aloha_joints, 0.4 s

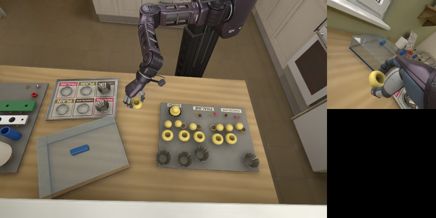R joints 89 111 -91 94 -126 69 -101, 266 -673 140, 14 -4 -99, 6 -100 5, 42, tips 13 10 104, 20 65 105, 6 65 105, -9 36 48, -18 35 44. Torso joints 647. Base. Camera 628 -788 770, -39 29 -87, 48 87 7
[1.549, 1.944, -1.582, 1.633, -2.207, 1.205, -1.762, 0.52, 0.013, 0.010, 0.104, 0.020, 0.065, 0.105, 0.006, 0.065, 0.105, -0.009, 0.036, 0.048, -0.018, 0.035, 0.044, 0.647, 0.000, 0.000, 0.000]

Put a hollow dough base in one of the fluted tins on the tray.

[1.528, 1.960, -1.588, 1.312, -2.138, 1.090, -1.899, 0.34, 0.013, 0.017, 0.104, 0.020, 0.062, 0.104, 0.005, 0.061, 0.104, -0.009, 0.036, 0.048, -0.018, 0.035, 0.044, 0.648, 0.000, 0.000, 0.000]
